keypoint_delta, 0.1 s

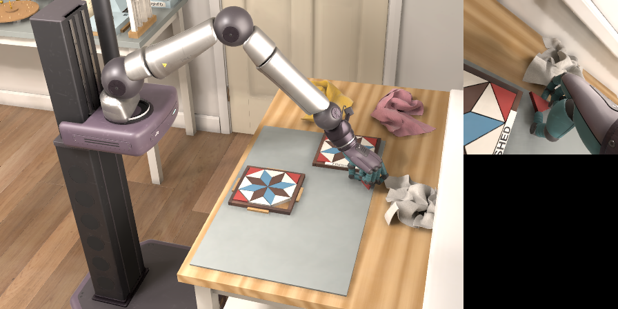R 304 1116 1416, 0 100 0, 90 0 -45, 15, tips 17 26 107, 17 67 108, 7 44 68, -10 41 61, -22 40 55. Base. Camera 1123, -4 57 82, 100 7 0

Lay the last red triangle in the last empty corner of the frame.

R500498500504501499496501503t500501499i500497499m500500501r500499500l500500500
